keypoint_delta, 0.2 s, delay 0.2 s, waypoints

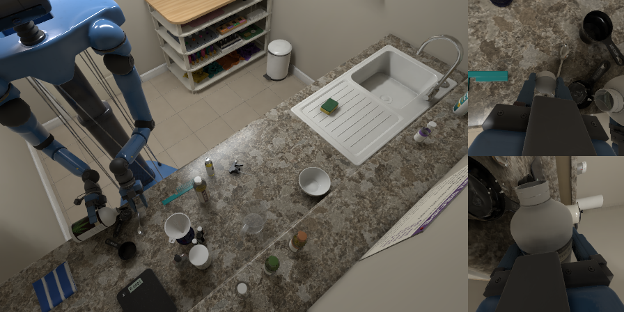R -658 1132 353, 34 18 -92, 3 -98 -18, 89. L -491 1155 431, 23 83 -51, -91 0 -41, 41. Base. Camera 1215, -4 86 52, 100 4 0

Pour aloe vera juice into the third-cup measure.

R500499501500494498501504502 L501499501503500501493500497 B500500500
